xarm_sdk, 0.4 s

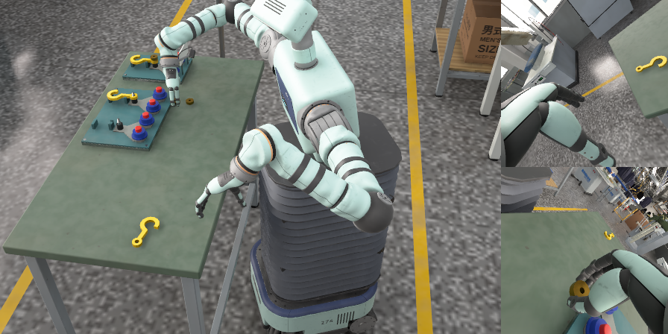R 428 -292 906, 0 1 -100, 17 98 1, 22, tips 13 21 104, 18 55 106, 4 57 105. L 392 427 1088, 0 0 -100, -100 0 0, 81, tips 13 10 103, 18 -89 104, 3 -89 105. Base. Camera 507 1342 2022, -15 -73 -66, -98 22 -2
right.set_servo_cartesian([428.2, -292.0, 905.8, 179.6, -0.4, 169.9])
right.set_gripper_position(230)
right.move_thumb(13.1, 21.4, 104.3)
right.move_index(18.0, 55.2, 105.6)
right.move_middle(3.6, 56.6, 105.0)
left.set_servo_cartesian([391.9, 426.8, 1088.0, 179.9, 0.0, -90.1])
left.set_gripper_position(850)
left.move_thumb(12.7, 10.3, 103.3)
left.move_index(17.8, -89.0, 104.3)
left.move_middle(3.5, -89.5, 105.3)
base.move(0.0, 0.0, 0.0)

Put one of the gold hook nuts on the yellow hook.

right.set_servo_cartesian([507.5, -374.0, 905.8, 180.2, 0.0, 147.2])
right.set_gripper_position(73)
right.move_thumb(14.0, 31.7, 102.3)
right.move_index(16.9, 48.3, 103.6)
right.move_middle(3.6, 52.7, 103.4)
base.move(0.1, 0.0, 0.0)
